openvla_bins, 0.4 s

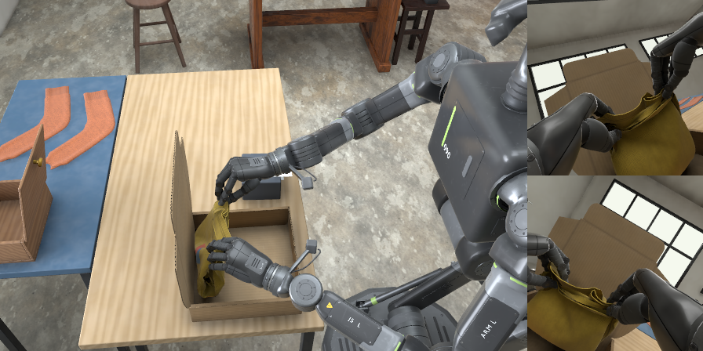R -93 57 1170, -60 72 35, -74 -34 -58, 0, tips 14 37 126, 22 52 126, 1 50 127, -12 47 121, -27 49 109. L -100 167 1105, -70 3 72, 56 65 51, 1, tips 12 -41 123, 21 -55 126, 5 -59 128, -12 -48 122, -28 -49 109. Base. Camera 1088, 0 -69 -73

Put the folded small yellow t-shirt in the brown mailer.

114 137 136 128 129 127 0 128 128 128 128 128 128 128 128 128 128 128 128 128 128 128 112 136 135 126 127 130 0 128 128 128 128 128 128 128 128 128 128 128 128 128 128 128 128 128 128
